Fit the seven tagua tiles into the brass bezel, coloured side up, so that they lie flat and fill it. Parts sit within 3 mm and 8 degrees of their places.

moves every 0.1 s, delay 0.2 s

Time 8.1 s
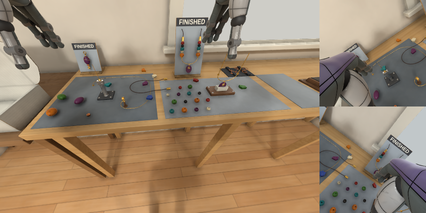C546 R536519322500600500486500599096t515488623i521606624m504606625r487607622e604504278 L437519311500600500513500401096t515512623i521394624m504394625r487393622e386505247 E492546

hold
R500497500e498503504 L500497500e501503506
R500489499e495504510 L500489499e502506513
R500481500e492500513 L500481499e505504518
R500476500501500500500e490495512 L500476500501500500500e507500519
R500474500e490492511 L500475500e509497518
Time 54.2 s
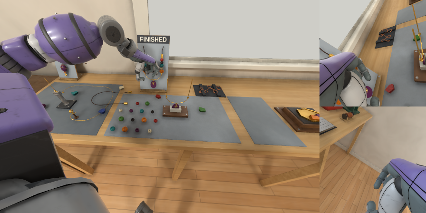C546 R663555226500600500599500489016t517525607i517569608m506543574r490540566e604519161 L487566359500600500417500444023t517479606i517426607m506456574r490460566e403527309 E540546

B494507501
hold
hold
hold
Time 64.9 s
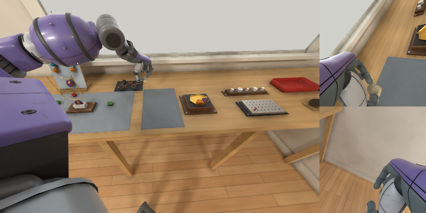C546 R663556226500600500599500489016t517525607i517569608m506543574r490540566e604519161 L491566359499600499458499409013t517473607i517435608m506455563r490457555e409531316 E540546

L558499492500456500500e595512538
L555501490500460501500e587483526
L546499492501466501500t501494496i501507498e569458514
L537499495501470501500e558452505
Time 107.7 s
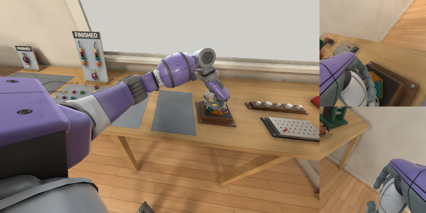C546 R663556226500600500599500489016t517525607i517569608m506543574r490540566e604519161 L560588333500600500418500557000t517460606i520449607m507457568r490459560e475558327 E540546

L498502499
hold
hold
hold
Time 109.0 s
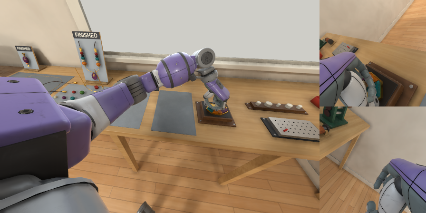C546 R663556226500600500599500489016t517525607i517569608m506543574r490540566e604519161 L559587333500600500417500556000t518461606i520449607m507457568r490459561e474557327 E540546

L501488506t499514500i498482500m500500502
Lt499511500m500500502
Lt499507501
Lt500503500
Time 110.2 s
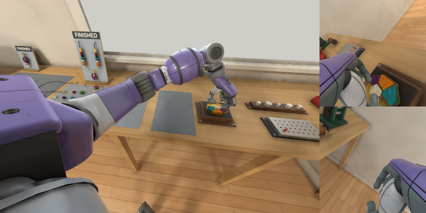C546 R663556226500600500599500489016t517525607i517569608m506543574r490540566e604519161 L567586335500600500417500556012t517473606i517434608m507457574r490460566e483555325 E540546

Lt501498500i501505500
Lt501496500i501505500
Lt500496500i500505500
Lt500496500i501505500
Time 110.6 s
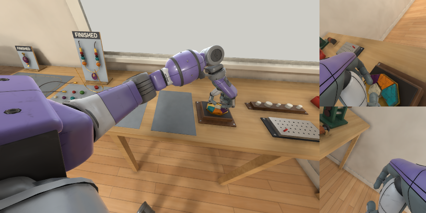C546 R663556226500600500599500489016t517525607i517569608m506543574r490540566e604519161 L568587335500600500417500556008t518471606i518439608m507457574r490460566e483555325 E540546

Lt500497500i501505500
Lt500497500i501505500
Lt500497500i500505500
Lt500497500i500503500
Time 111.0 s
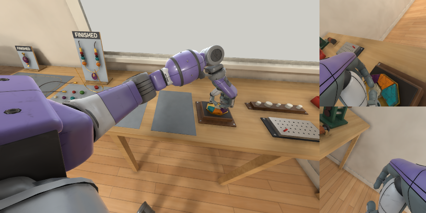C546 R663556226500600500599500489016t517525607i517569608m506543574r490540566e604519161 L568586335500600500417500556000t518466606i519445608m507457574r490460566e483555325 E540546

Lt500496500
L500502500t500496500
L500503500t500496500
Lt500495500
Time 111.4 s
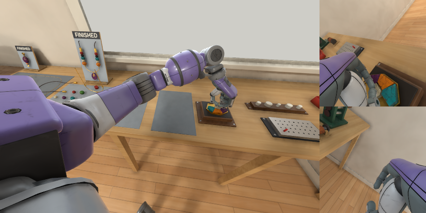C546 R663556226500600500599500489016t517525607i517569608m506543574r490540566e604519161 L568587335500600500417500556000t518462607i519449608m507457574r490460566e483555325 E540546

L500501500t500498498i500503498r500500499
Lt500498498m500500497r500500497
hold
Lm500500497r500500497
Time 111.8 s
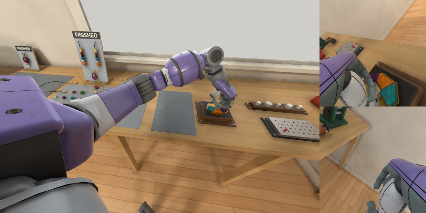C546 R663556226500600500599500489016t517525607i517569608m506543574r490540566e604519161 L567587335500600500417500556000t517460606i519449608m507457573r490460565e483555325 E540546

Lm500500497r500499498
L500501500r500499498
L500502500
L500502500
L500502500
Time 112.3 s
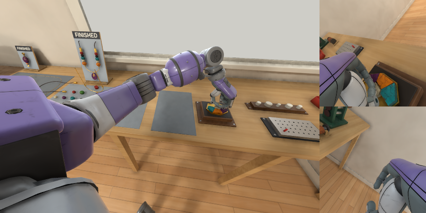C546 R663556226500600500599500489016t517525607i517569608m506543574r490540566e604519161 L567588335500600500417500556000t517460606i519449608m507457569r490459561e483555325 E540546

L500503500i500502499
hold
L499502500t500498499
L498502499
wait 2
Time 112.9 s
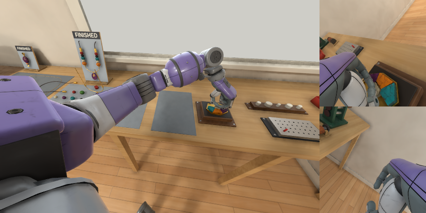C546 R663556226500600500599500489016t517525607i517569608m506543574r490540566e604519161 L567588335500600500417500556000t517460606i519449607m507457569r490459561e483556325 E540546

L498502499
hold
L498502499
hold
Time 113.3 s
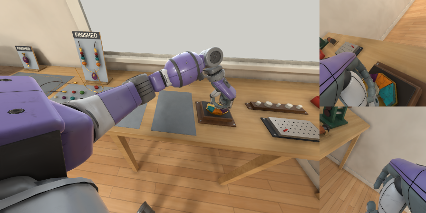C546 R663556226500600500599500489016t517525607i517569608m506543574r490540566e604519161 L567588334500600500417500556000t517460606i519449607m507457569r490459561e482556325 E540546

hold
hold
L500503500
hold
L499502500
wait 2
L499498500500501501500
L500493501i500500499m499500501r500500501
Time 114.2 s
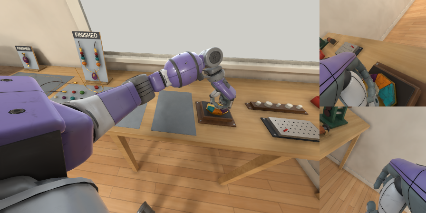C546 R663556226500600500599500489016t517525607i517569608m506543574r490540566e604519161 L567588334500600500417500556000t517461606i519449607m507457569r490459561e482556325 E540546

L501486505t500504500i499494500m499500502r500501503
L501483508t500511501i498485500r500501505
L501487506499500500500t500515501i498481501m500500502
Lt499511499i498486500m500500502
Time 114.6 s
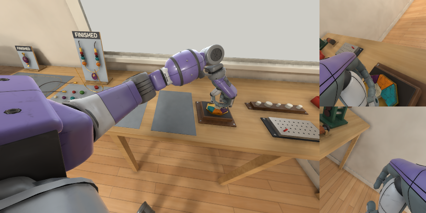C546 R663556226500600500599500489016t517525607i517569608m506543574r490540566e604519161 L567584336500600500418499557000t517462606i519445607m506457570r490460563e484553326 E540546

Lt500508500m500500503
Lt500504500m500500503
L499497500t500503500i500499500
L494480500501497500500
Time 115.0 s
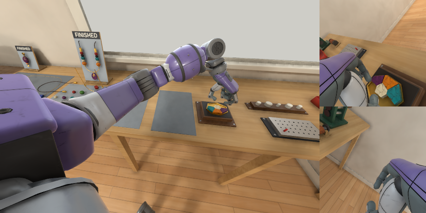C546 R663556226500600500599500489016t517525607i517569608m506543574r490540566e604519161 L567582337500600499418500557020t517477607i517428608m506457574r490460566e484552326 E540546

L486461501501494500500
L473451503500489500500
L460449505500485500500
L451456506500482500500
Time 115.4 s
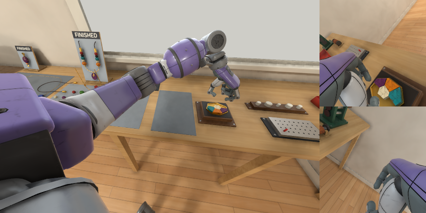C546 R663556226500600500599500489016t517525607i517569608m506543574r490540566e603519161 L561568337500600500413500549021t517479606i517428608m506457574r490460566e478548329 E540546

L445460506499479500500e446487509
L441466506499478500500
L440470506499478500500
L438473506499477501500
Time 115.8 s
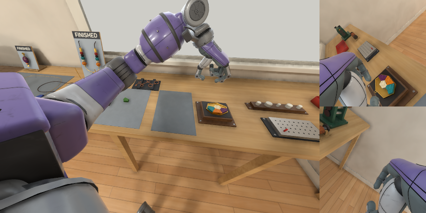C546 R663556226500600500599500489016t517525607i517569608m506543574r490540566e604519161 L539550340500600501402500522021t517479606i517428608m506457574r490460566e456543332 E540546

L437476507499476501500
L435478507499475500500
L435480507500476500500
L434481507500476501500
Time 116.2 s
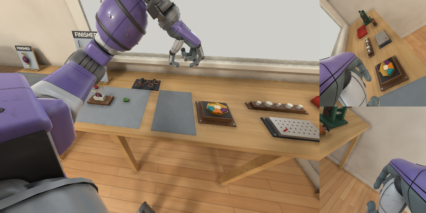C546 R663556226500600500599500489016t517525607i517569608m506543574r490540566e604519161 L515541342500600500400500491021t517479606i517428608m506457574r490460566e431537328 E540546

L435483507499475501500
L435485507499475500500
L434486507500475500500
L433487507500475501500e454462439
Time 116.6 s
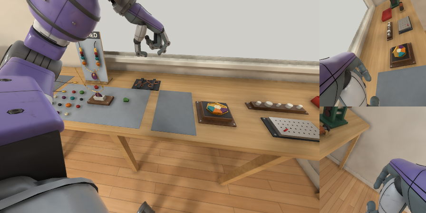C546 R663556226500600500599500489016t517525607i517569608m506543574r490540566e604519161 L487533345500600500410500456021t517479606i517428608m506457574r490460566e405526312 E540546

L434489507500475501500e467473444
L434493508500475500500e475482447
L434498507500475500500e481488451
L433504507500475501500
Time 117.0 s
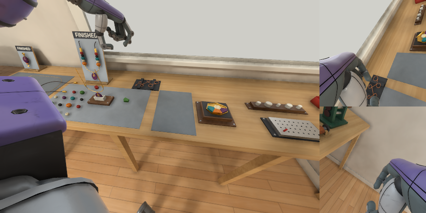C546 R663556226500600500599500489016t517525607i517569608m506543574r490540566e604519161 L459529348500600500433500426021t517479606i517428608m506457574r490460566e389514287 E540546

L434509507500475501500
L435512507500475501500
L435514507500475501500
L434515507500475501500
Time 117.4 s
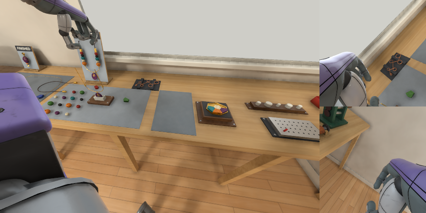C546 R663556226500600500599500489016t517525607i517569608m506543574r490540566e604519161 L430531351501600500464500407021t517479606i517428608m506457574r490460566e384511269 E540546

L436516507500476501500
L435518507500475501500
L436520507500476501500
L436522507501476501500e499503497
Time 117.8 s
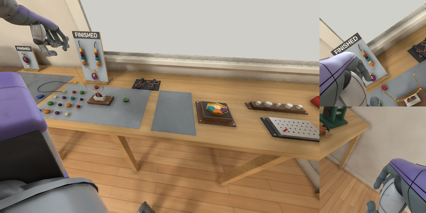C546 R663556226500600500599500489016t517525607i517569608m506543574r490540566e604519161 L399539354501600499505499400021t517479606i517428608m506457575r490460566e383510260 E540546

L438524508501476501500e499505503
L438526508500476500500
L440529508500477501500
L442532507500477501500
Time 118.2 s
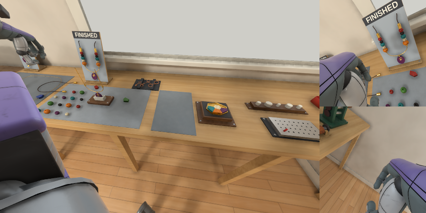C546 R663556226500600500599500489016t517525607i517569608m506543574r490540566e604519161 L375547357501600500535500406021t517479606i517428608m506457575r490460566e383512261 E540546

L443536507500478501500
L446541507500479501500
L451546508500481501500
L458552507500484501500
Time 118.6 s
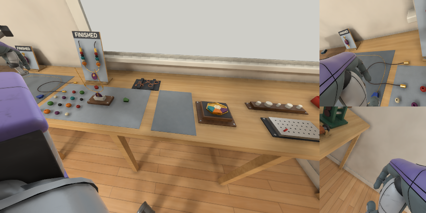C546 R663556226500600500599500489016t517525607i517569608m506543574r490540566e604519161 L350561359501600499564499423021t517479606i517428608m506457575r490460566e383515269 E540546

L466555506500487501500
L480551505501492501500
L491544504501496501500
L498525503
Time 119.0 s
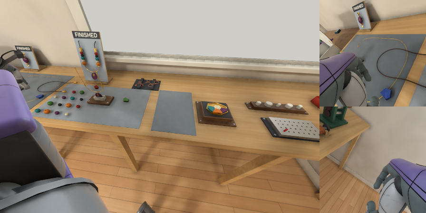C546 R663556226500600500599500489016t517525607i517569608m506543574r490540566e604519161 L333583361501600499579499439021t517479606i517428608m506457575r490460566e385524280 E540546

hold
hold
hold
hold
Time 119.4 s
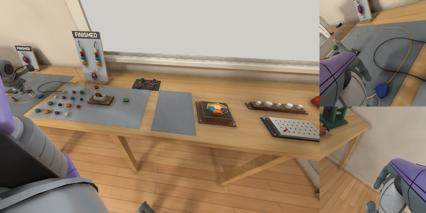C546 R663556226500600500599500489016t517525607i517569608m506543574r490540566e604519161 L331592362501600500580500441021t517479606i517428608m506457575r490460566e386527282 E540546

L501500500
L502504501t500499500i500501500
L503510504t500496499i500504499m500500498r500500499
L504513506500499500500t500499500i500501500m500499500r500499500
L502510504t500497499i500503499m500500499r500500499
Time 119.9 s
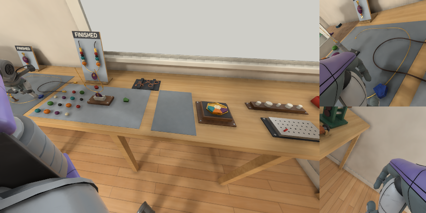C546 R663556226500600500599500489016t517525607i517569608m506543574r490540566e604519161 L332593362500600500580500440021t517478606i517428608m506457574r490460566e386527283 E540546

L501506501t500501501i500499501m500500501r500500501
hold
Lt500501501
hold
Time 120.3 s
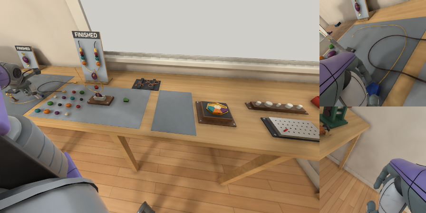C546 R663556226500600500599500489016t517525607i517569608m506543574r490540566e604519161 L333597363500600500581500441019t517477607i517430608m506457574r490460566e387528285 E540546

Lt501495500i501505500
hold
Li501505500
Lt500498500i500505500
Lt500501500i500501500
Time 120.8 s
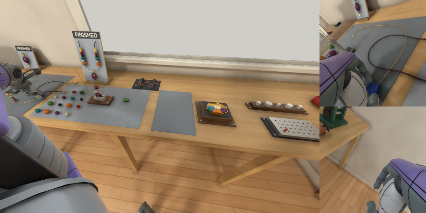C546 R663556226500600500599500489016t517525607i517569608m506543574r490540566e604519161 L333597363500600500581500441012t517472607i518434608m506457574r490460566e387528285 E540546

Lt500501499i500502498m500500499r500500499
Lt500498498i501504497m500500497r500500497
Lt500496498i501505498
Lt500498499i500502500m500500497r500500497
Lm500500497r500500497
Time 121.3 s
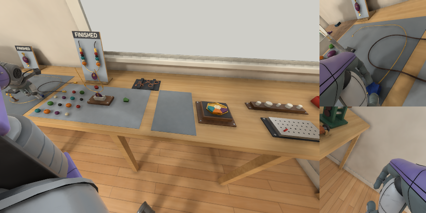C546 R663556226500600500599500489016t517525607i517569608m506543574r490540566e604519161 L333597363500600500581500441011t517472606i518436607m506456572r490460564e387528285 E540546

Lt500496499i500505499m500500497r500500497
Lt500495498i501506498m500500497r500500497
hold
L499499500t500495498i501507498m500500497r500499497
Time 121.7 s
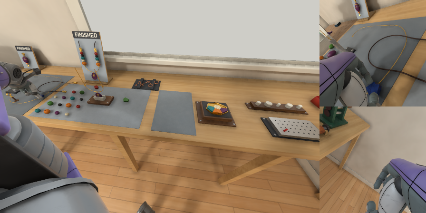C546 R663556226500600500599500489016t517525607i517569608m506543574r490540566e604519161 L333596363500600500581500441011t517472606i518436608m506456568r490460560e387528285 E540546

L499494500
L502478501500501500500i501507497m500500497r500499498
L506456502500502500500
L513442505500504500500m500499498r500499499
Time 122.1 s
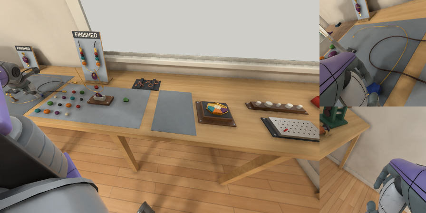C546 R663556226500600500599500489016t517525607i517569608m506543574r490540566e604519161 L334590364500600500580500440011t517472607i518436608m506456564r490458557e386526283 E540546

L524440509500506500500e498482490
L537453513500509500500e499485491
L551472518500513500500e500489494
L561488520499514500500e501494499
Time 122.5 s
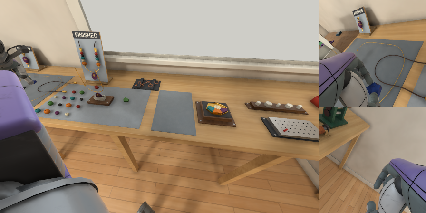C546 R663556226500600500599500489016t517525607i517569608m506543574r490540566e604519161 L346568368500600500574500432011t517472607i518436608m506455563r490458556e385519279 E540546

L566497520499514500500e501499503
L566500518500514499500
L565501516500513499500
L566501514500511499500
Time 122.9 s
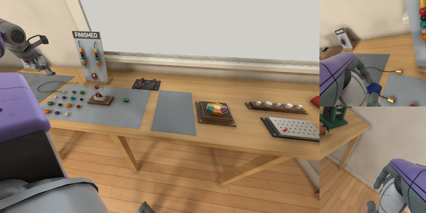C546 R663556226500600500599500489016t517525607i517569608m506543574r490540566e604519161 L370566375500600500560500420011t517472607i518436608m506455563r490458556e386517280 E540546

L569500513500510499500
L568500510500509500500
L567501508500508500500
L567500506500507499500
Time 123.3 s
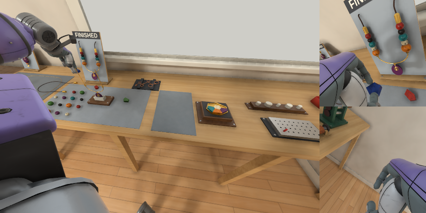C546 R663556226500600500599500489016t517525607i517569608m506543574r490540566e604519161 L399566380499600500547500412011t517472607i518436608m506455563r490458556e388517286 E540546

L567500504500506499500e512512526
L567500501500504500500e515515529
L567500500500503500500
L567500498
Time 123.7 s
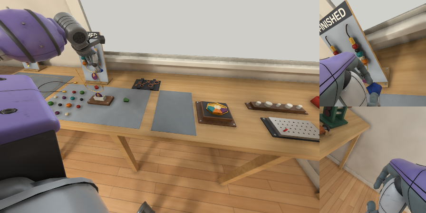C546 R663556226500600500599500489016t517525607i517569608m506543574r490540566e604519161 L431566382500600500539500408011t517472607i518436608m506455563r490458556e393521297 E540546

L569501495
L567501492
L568501490499498500500
L568500488499496500500
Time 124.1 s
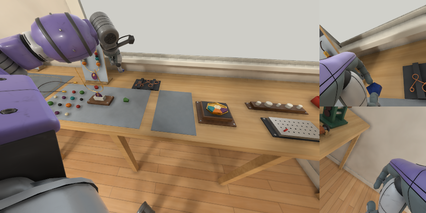C546 R663556226500600500599500489016t517525607i517569608m506543574r490540566e604519161 L456566380500600500538500408011t517472607i518436608m506455563r490458556e405529312 E540546

L568500486500495500500e553516534
L565500484500494500500e553511528
L566500482500493500500e558506525
L565501480500492500500e557488520
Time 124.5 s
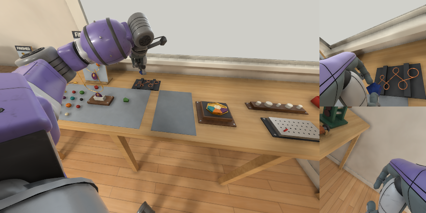C546 R663556226500600500599500489016t517525607i517569608m506543574r490540566e604519161 L489566373500600500546500411011t517472607i518436608m506455563r490458556e427536326 E540546

L564500478500491500500e556469515
L562499476500490500500e561464510
L563499474500488500500e564465503
L561500472500487500500e567472496
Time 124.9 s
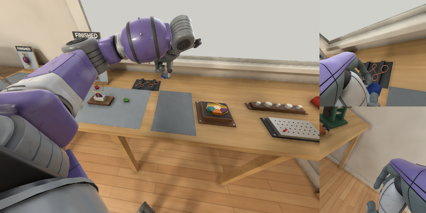C546 R663556226500600500599500489016t517525607i517569608m506543574r490540566e604518161 L516566363499600500558500419011t517472607i518436608m506455563r490458556e453526333 E540546

L562499470500486499500e570476489
L561502468499485499500e572483482
Re500498501 L560500467500485499500e570486474
L554512468500485500500e565493469
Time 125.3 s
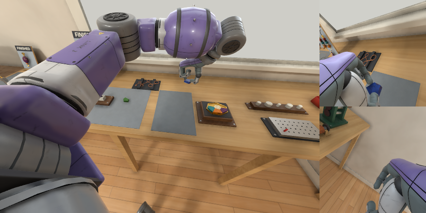C546 R663556226500600500599500489016t517525607i517569608m506543574r490540566e604519161 L542566350500600500574500433011t517472607i518436608m506455563r490458556e483516329 E540546

Re500501500 L546530471500486500500e558502468
L534539479500490499500e543512473
L519542487500494499500
L508529495
